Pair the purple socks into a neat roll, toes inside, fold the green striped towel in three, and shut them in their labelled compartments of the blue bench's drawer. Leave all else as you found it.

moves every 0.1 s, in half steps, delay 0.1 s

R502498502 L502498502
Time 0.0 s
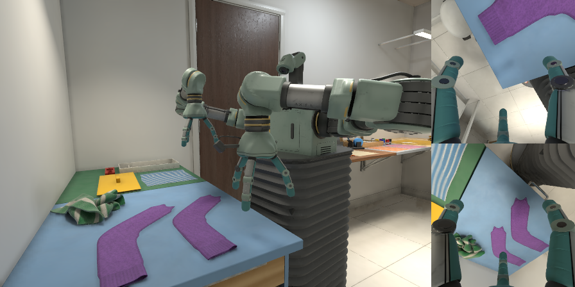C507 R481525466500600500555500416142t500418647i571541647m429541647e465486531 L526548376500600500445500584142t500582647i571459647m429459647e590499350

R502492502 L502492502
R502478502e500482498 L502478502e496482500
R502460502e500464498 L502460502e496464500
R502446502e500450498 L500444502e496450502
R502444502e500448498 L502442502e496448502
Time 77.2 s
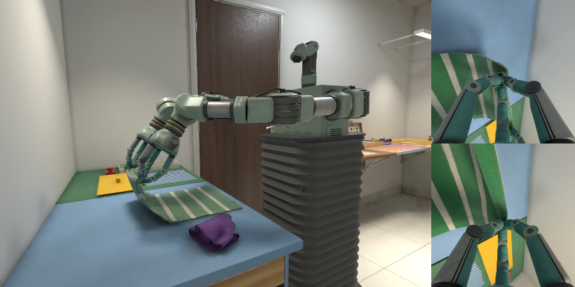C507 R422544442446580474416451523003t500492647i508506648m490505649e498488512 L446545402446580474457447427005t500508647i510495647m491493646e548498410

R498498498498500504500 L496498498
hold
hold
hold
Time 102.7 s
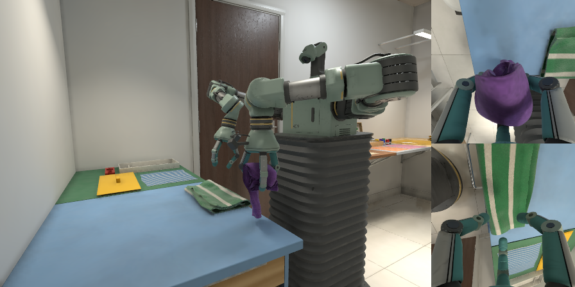C507 R506548468476596489403477508056t500464646i531518647m469518647e506466539 L533548395500600500417500556031t500528646i518489647m482489647e601483374

B495501500
B496501500
hold
hold
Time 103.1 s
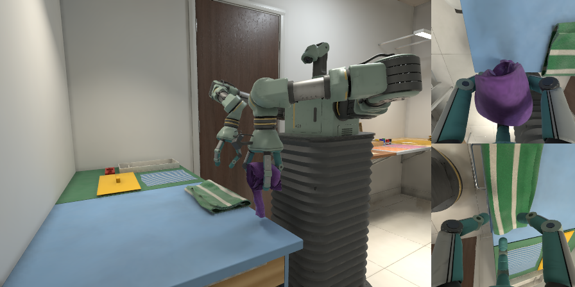C507 R508548469476596489403477508056t500464646i531518647m469518647e508466539 L535548396500600500417500556031t500528646i518489647m482489647e603483375

B499500500
B497500500
B496501500
B495501500
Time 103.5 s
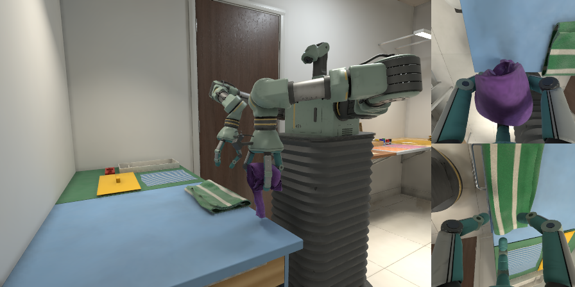C507 R509548469476597489403477508056t500464646i531518647m469518647e509466540 L536548396500600500417500556031t500528646i518489647m482489647e604483375

B493501500
B492501500
B491501500
B491501500
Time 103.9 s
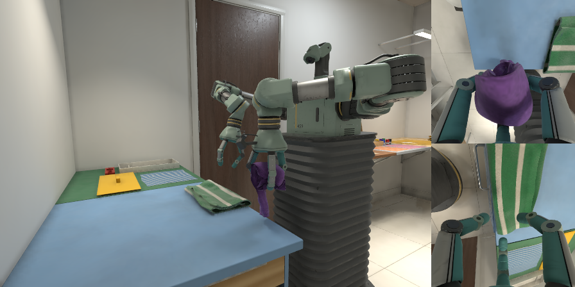C507 R512548470476596489403477508056t500464646i531518647m469518647e512466541 L539548397500600500417500556031t500528646i518489647m482489647e607483376

B490501500
B490502500
B490502500
B490502500
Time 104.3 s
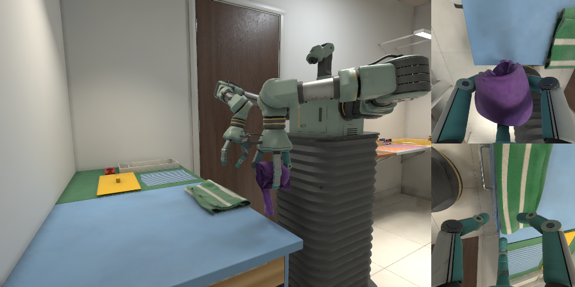C507 R516548471476596489403477508056t500464646i531518647m469518647e516466542 L543548398500600500417500556031t500528646i518489647m482489647e611483377

B490501500
B491501500
B492501500
B493501500
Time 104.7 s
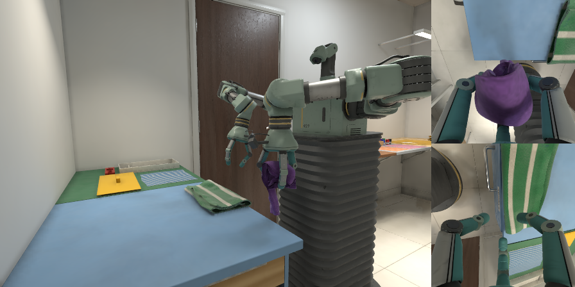C507 R520548472476596489403477508056t500464646i531518647m469518647e520466543 L547548400500600500417500556031t500528646i518489647m482489647e614483379

B494501500
B496501500
hold
B499500500
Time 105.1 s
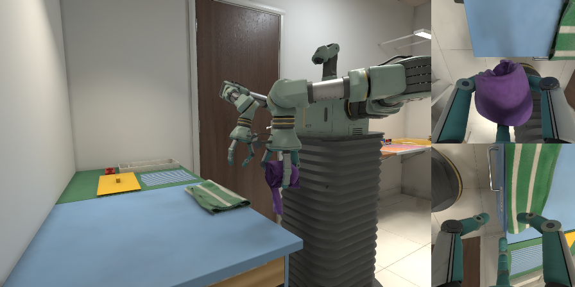C507 R522548473476596489403477508056t500464646i531518647m469518647e522466544 L549548400500600500417500556031t500528646i518489647m482489647e616483379

hold
B498500500
B496500500
B494501500
